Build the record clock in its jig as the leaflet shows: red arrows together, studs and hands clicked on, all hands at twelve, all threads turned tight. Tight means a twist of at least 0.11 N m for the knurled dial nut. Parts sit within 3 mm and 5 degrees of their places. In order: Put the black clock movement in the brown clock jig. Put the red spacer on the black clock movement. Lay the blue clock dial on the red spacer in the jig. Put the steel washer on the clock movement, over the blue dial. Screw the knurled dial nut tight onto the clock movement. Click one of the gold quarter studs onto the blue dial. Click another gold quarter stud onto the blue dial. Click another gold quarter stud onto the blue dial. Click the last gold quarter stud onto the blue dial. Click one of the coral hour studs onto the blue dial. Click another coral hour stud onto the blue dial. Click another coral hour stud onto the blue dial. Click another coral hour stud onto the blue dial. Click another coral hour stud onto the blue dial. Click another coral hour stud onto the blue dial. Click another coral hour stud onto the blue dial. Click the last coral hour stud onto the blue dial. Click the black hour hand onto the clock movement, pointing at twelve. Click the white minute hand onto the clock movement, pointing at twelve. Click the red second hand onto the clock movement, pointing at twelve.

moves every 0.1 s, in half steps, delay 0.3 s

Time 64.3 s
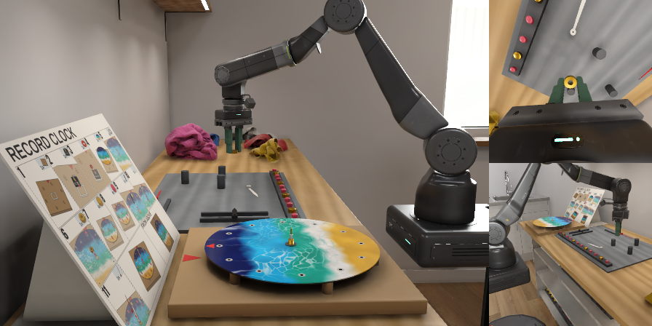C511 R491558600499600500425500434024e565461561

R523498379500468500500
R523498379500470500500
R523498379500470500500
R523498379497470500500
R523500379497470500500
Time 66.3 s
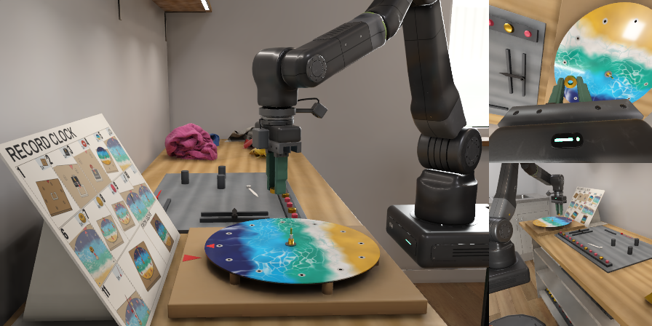C511 R514556467500600501540501408024e586452507

R510518446497486500500
R505528481497496500500
R502520499
R501506502
hold
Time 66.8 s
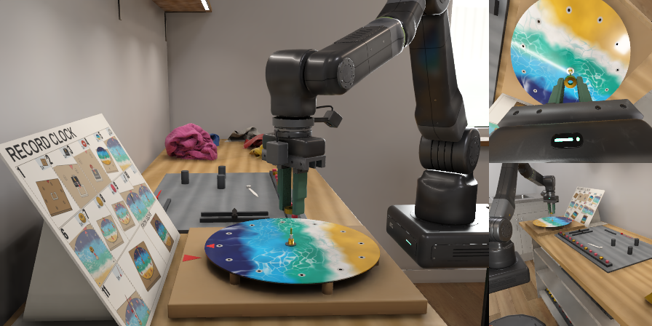C511 R519559444500600500558500419024e586458493

hold
hold
R503498503
R502498506
R502498506
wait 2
R501514502
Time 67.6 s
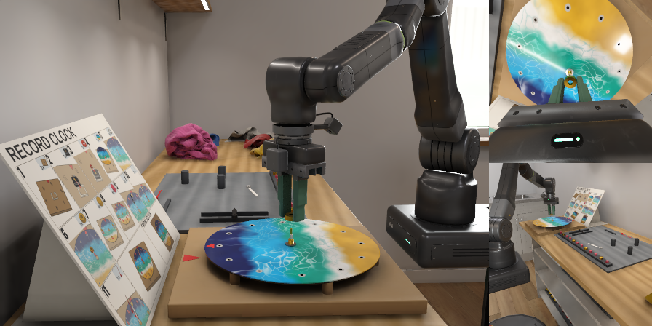C511 R519561444500600500558500419024e585459493

R501532502
R501538502
R501534502
R501528502
R501518502
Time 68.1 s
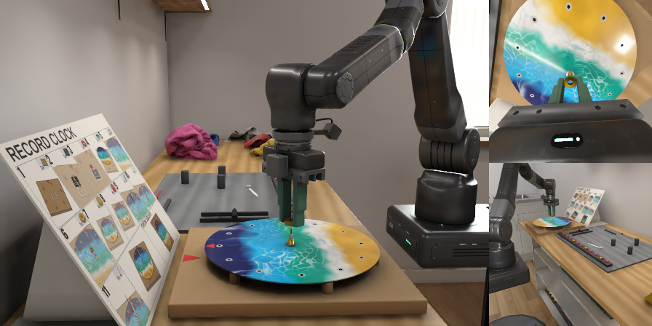C511 R519564444500600500558500419024e584460492

R501506502
R503500503
hold
hold
hold
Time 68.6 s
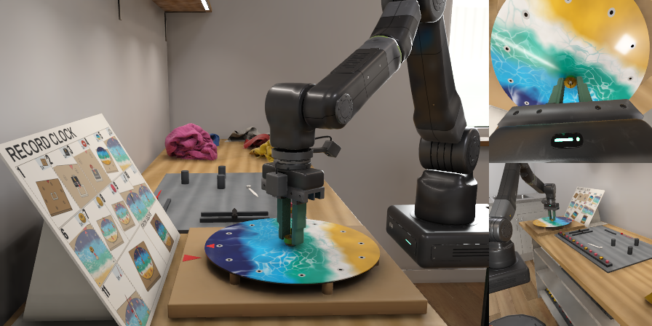C511 R518571444500600500558500419024e582462489

R503500503500546500500
R503500503500592500500
R503500503500608500500
R503500503500610500500
R503500503500610500500
R503500503500608500500
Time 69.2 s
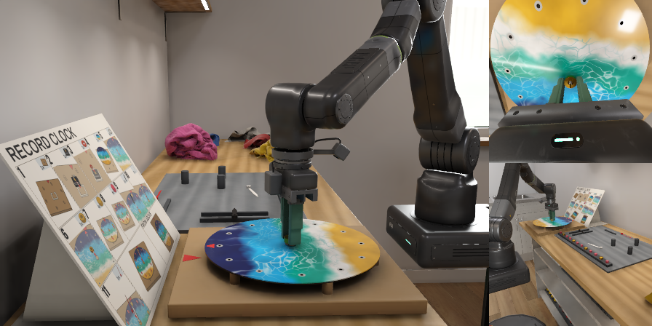C511 R518571444500600500517500401024e582462490

R503500503500608500500
R503500503500610500500
R503500503500610500500
R503500503500608500500
R503500503500608500500
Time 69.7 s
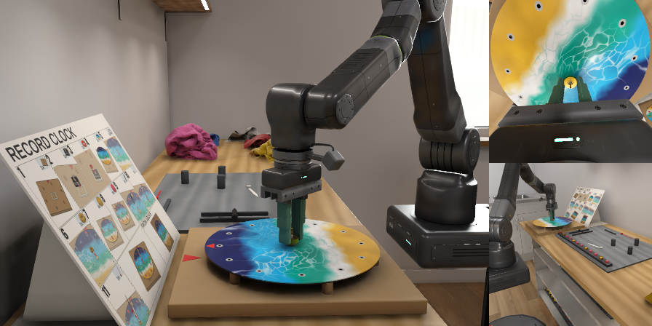C511 R519571444500600500423500436024e582462490

R503500503500610500500
R503500503500610500500
R503500503500608500500
R503500503500608500500
R501500502500610500500
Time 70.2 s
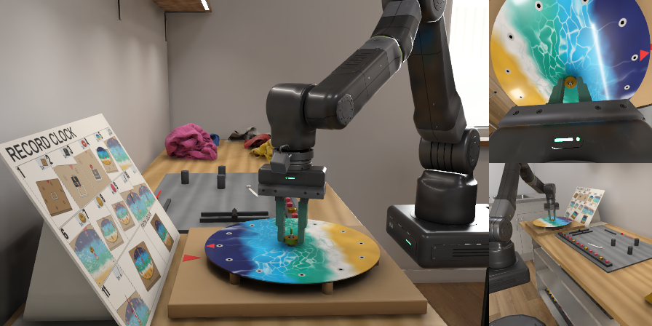C511 R519571444500600500410500545024e582462490

R501500502500610500500
R501500502498608501500
R501500502498608501500
R501500502500610500500
R500500503500610500500
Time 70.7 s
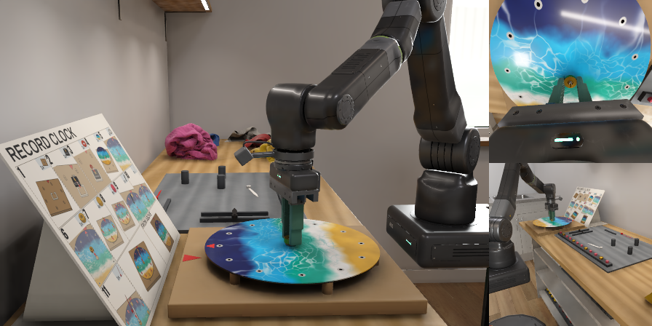C511 R519571444500600500483500599023e582462489

R500498503500608500500
R500498503500608500500
R500498503500610500500
R500498503500610500500
R501498504500610500500
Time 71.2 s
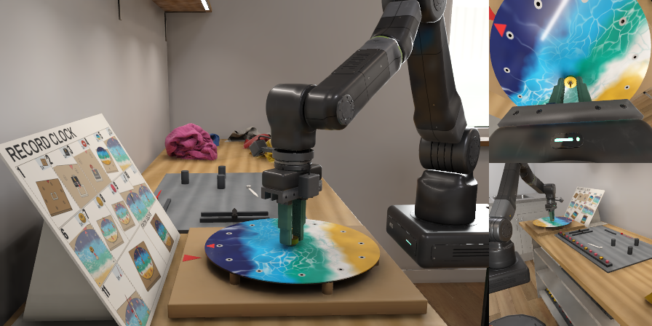C511 R519571444500600500577500564023e582463489

R501498504500608500500
R501498504500600500500
R503498503501564502500
hold
hold
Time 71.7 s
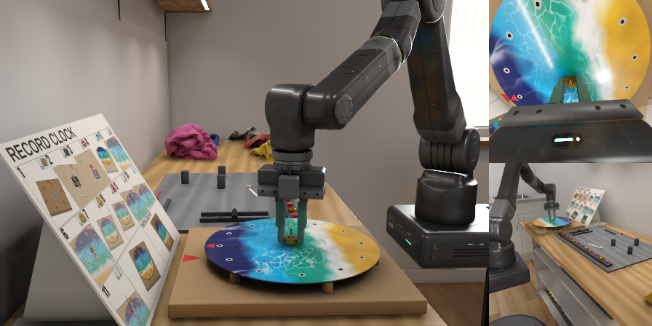C511 R518572444500600500594500466022e582463489

R501498504500500500500
R501498504500500500510
hold
hold
hold
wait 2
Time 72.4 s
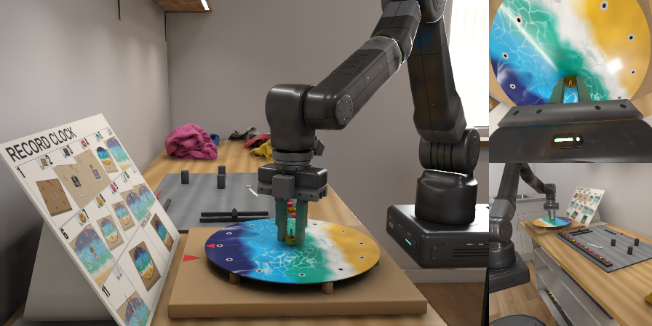C511 R518572444500600500586500449022e582463489

R503498500500492500500
R503498500500452500500
R501498502500412500500
R501498502500394500500
R501498502500392500500
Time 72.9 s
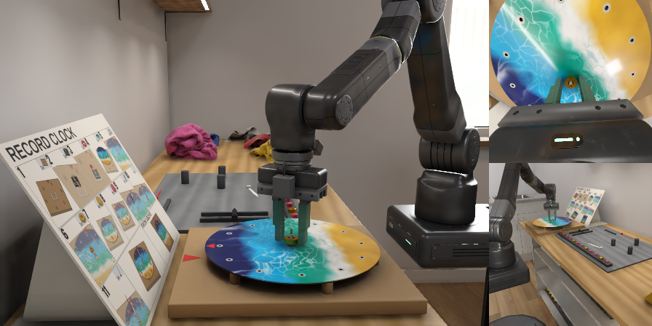C511 R519572444500600500590500456032e582463489

R503498500500390500500
R504498502500390500500
R503498503500392500500
R501498502500392500500
R501498502500390500500
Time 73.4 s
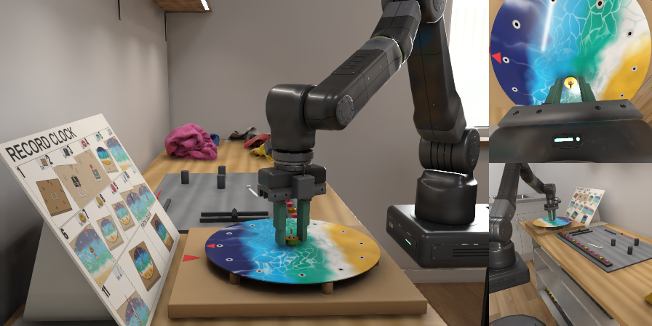C511 R519572444500600500585500553032e582463489

R503498503500390500500
R503498503500392500500
R501498502500392500500
R501498502500390500500
R503498503500390500500
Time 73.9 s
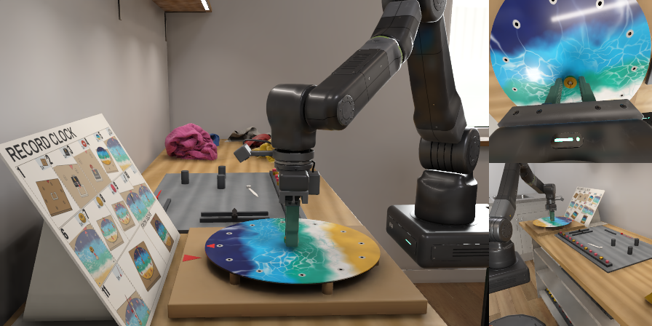C511 R519572444500600500497500600032e582462489

R503498503500392500500
R500498503500392500500
R500498503500392500500
R501498502500390500500
R501498502500390500500
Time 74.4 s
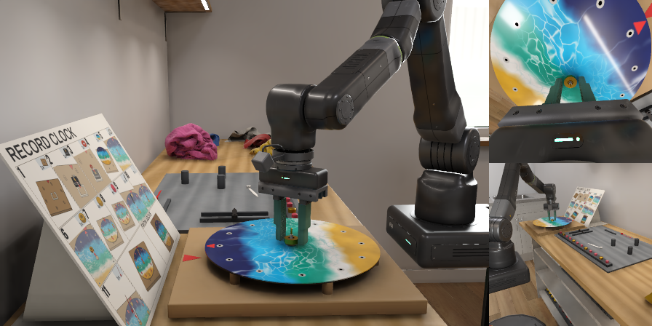C511 R519572444500600500408500538032e582462490

R501500502500392500500
R501498502500392500500
R501498502498390501500
R501498502498390501500
R503498500501400502484
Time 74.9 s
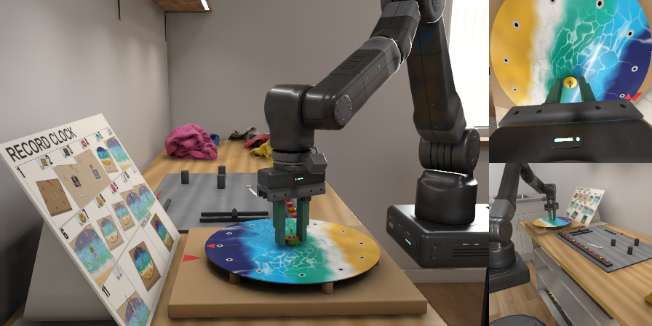C511 R518572444501600500415501448032e582463489

R503498500501438502500
R503498503500478500500
hold
hold
R501498502
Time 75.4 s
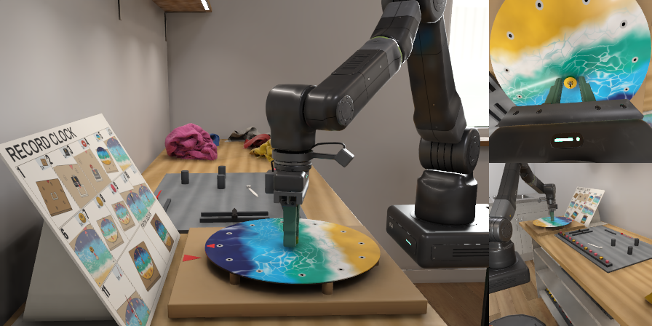C511 R519572444500600500479500402024e582463489

R501498502500508500500
R501498502500546500490
R501498502500588500500
R501498502500606500500
R503498503498610501500
R503498503498610501500
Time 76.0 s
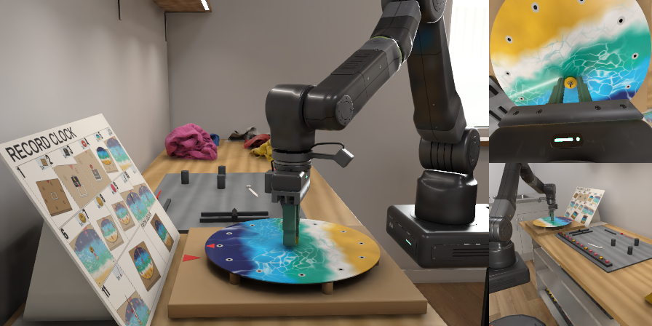C511 R519572444500600500464500407024e582463489

R501498502500608500500
R501498502500608500500
R501498502500610500500
R501498502500610500500
R501498502500608500500
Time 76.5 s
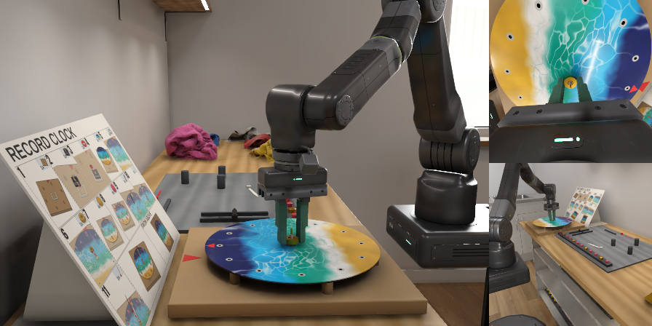C511 R519572444500600500401500483024e582463489

R501498502498608501500
R501498502500610500500
R501498502500610500500
R503498503500608500500
R503498503500608500500
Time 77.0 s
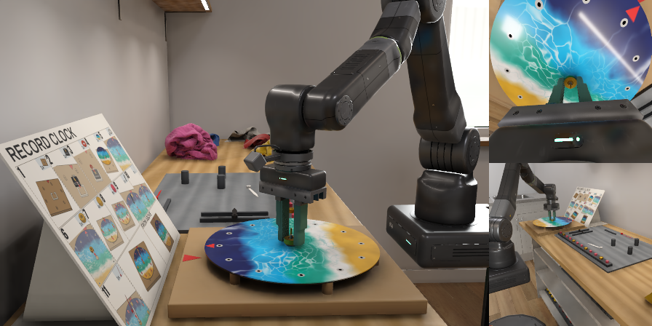C511 R519572444500600500436500577024e582463489

R503498503500610500500
R501498502500610500500
R501498502500608500500
R503498503500608500500
R503498503500610500500
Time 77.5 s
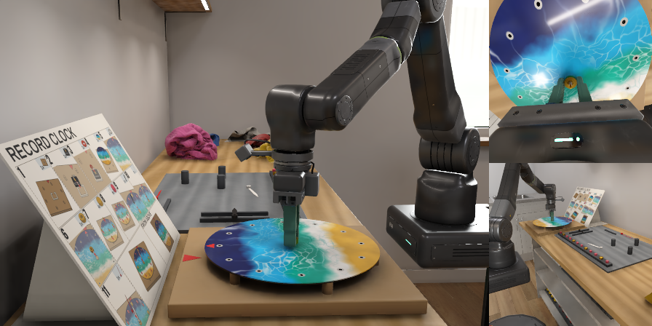C511 R519572444500600500535500594024e582463489

R503498503500610500500
R503498503500608500500
R503498503500608500500
R503498503500602500500
R503498503500564500500
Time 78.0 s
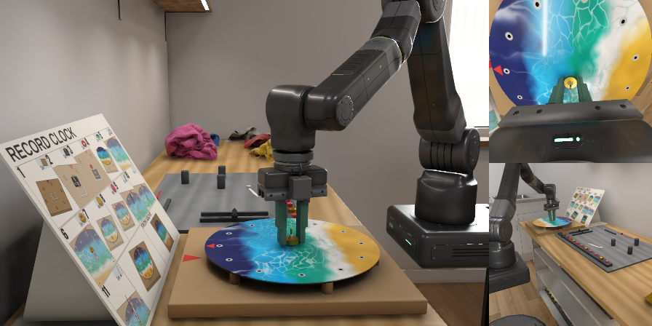C511 R519572444500600500599500517024e582462489

hold
hold
hold
R503498503500500500510
R503498503500500500509
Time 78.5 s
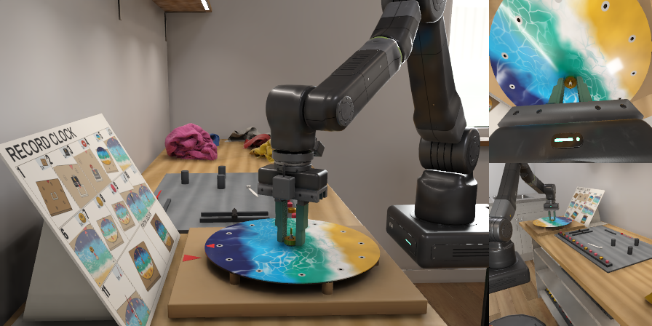C511 R519572444500600500586500449024e582462489

hold
hold
hold
R501498502
R501498502500474500500
R501498502500430500500
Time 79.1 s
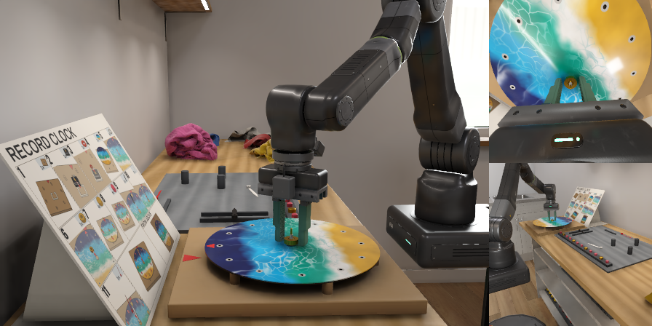C511 R519572444500600500586500449033e582462489

R501498502500400500500
R501498502500392500500
R501498502500392500500
R501498502500392500500
R501498502500390500500
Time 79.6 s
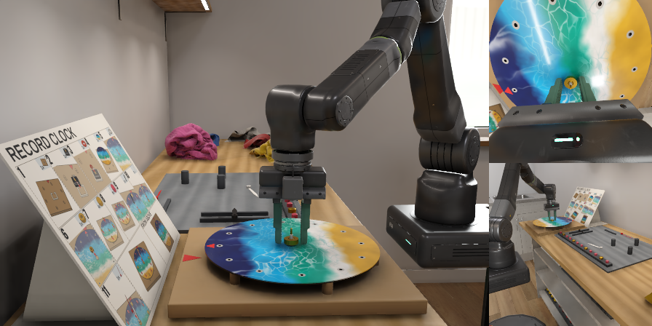C511 R519572444500600500599500513033e582463489

R503498503500390500500
R503498503500392500500
R501498502500392500500
R503498500500390500500
R503498500500390500500
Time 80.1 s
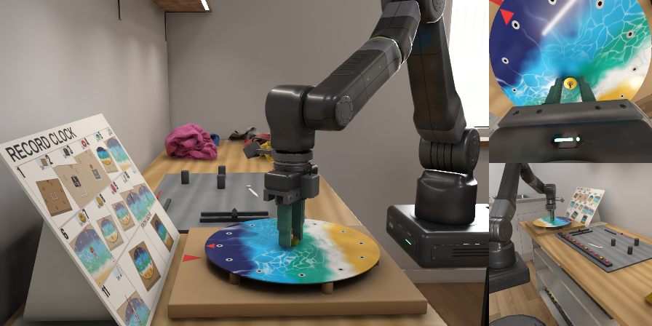C511 R519572444500600500538500592033e582463489

R501498502500392500500
R501498502500392500500
R501498502500390500500
R503498503500390500500
R503498503500392500500
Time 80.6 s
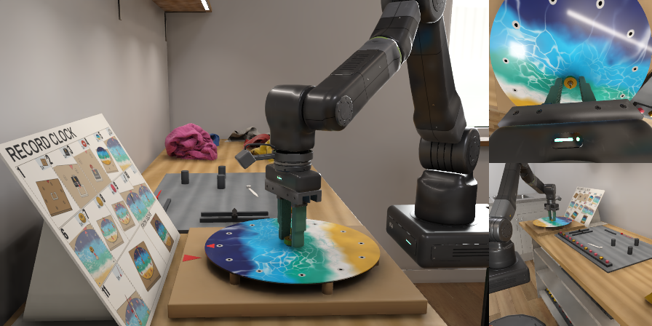C511 R519572444500600500448500585033e582463489

R501498502498392501500
R501498502498390501500
R501498502500390500500
R501498502501392502500
R501498502501392502500
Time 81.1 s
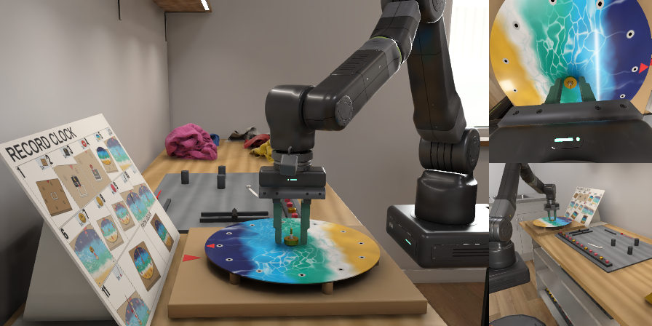C511 R519572444500600500400500497033e582463489

R503498503500390500500
R503498503500390500500
R501498502500416500484
R503498500500462500500
hold
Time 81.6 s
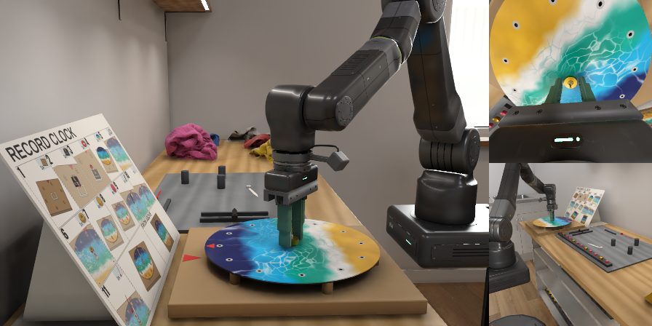C511 R519572444500600500453500412033e582463489

hold
R501498502500500500500
hold
R501498502498524501500
R501498502498570501490
R501498502500600500500
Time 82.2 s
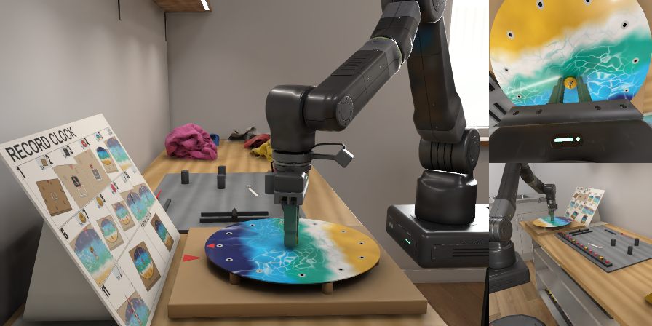C511 R519572444500600501479501402023e582463489

R501498502500608500500
R503498503500608500500
R503498503500608500500
R503498503500610500500
R501498502500610500500
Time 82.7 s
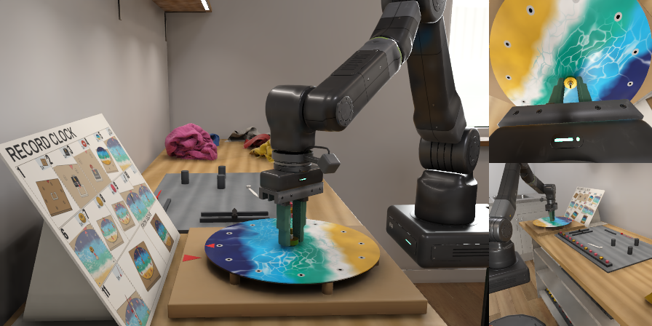C511 R519572444500600500412500453023e582463489

R501498502500608500500
R501498502498608501500
R501498502498610501500
R501498502500610500500
R503498503500608500500
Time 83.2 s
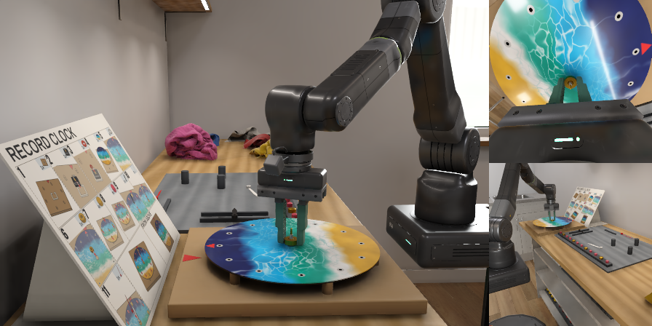C511 R519572444500600500410500544023e582463489

R503498503500608500500
R501498502500610500500
R501498502500610500500
R501498502500608500500
R503498503500608500500
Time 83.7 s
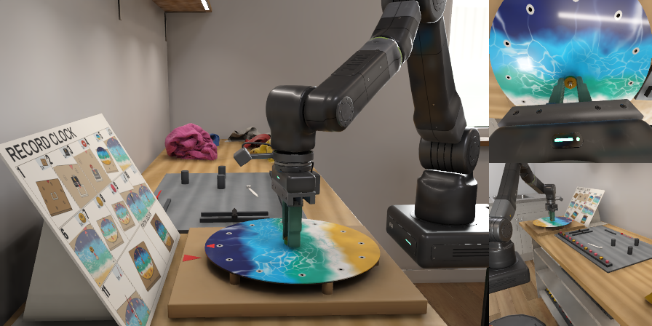C511 R519572444500600500493500600023e582463489

R503498503500610500500
R503498503500610500500
R501498502500610500500
R501498502500608500500
R503498503500608500500
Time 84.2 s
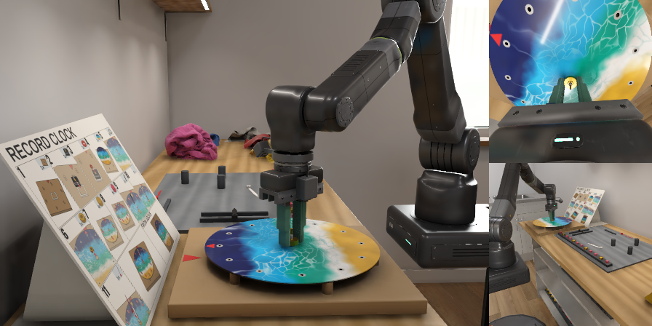C511 R519572444500600500583500555023e582463489

R503498503500610500500
R503498503500584500500
R503498503500540500500
hold
hold
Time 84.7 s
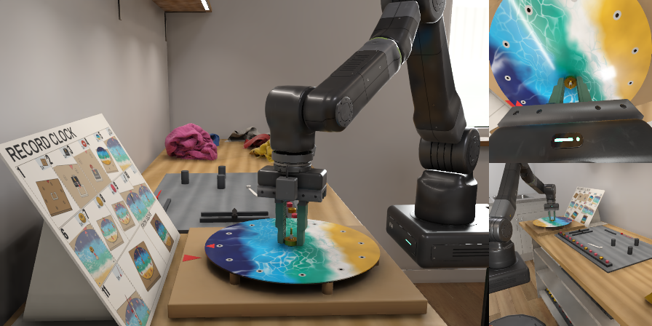C511 R519572444500600500591500458023e582463489

R501498502500498500510
hold
hold
hold
hold
hold
